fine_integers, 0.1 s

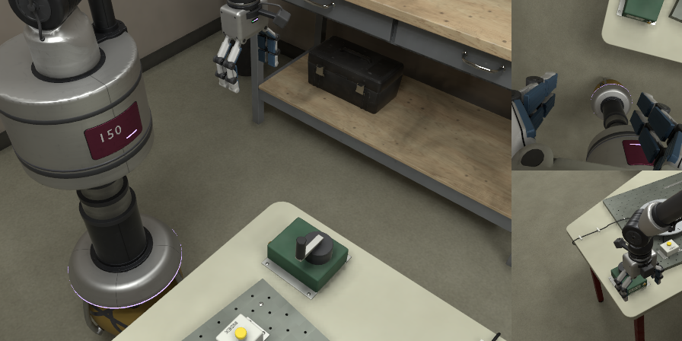R 379 217 1114, 4 2 -100, 0 -100 -2, 108. Camera 1025 -458 1741, -49 52 -70, 74 67 -2
37899,21697,111388,-31222,-61,-609,10796

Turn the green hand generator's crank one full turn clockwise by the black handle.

41109,18840,108788,-30621,-468,-2646,6801
